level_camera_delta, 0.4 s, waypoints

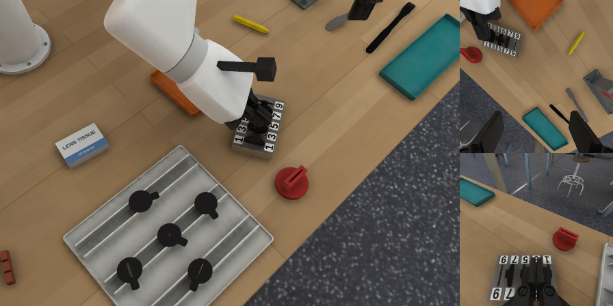R 89 587 356, 74 64 -19, -24 0 -97, 1. L 226 449 506, -3 100 -3, -8 3 100, 89. Camera 668, 7 90 43, 100 -7 0

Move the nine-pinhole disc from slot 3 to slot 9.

R503455514500500500499 L500500500
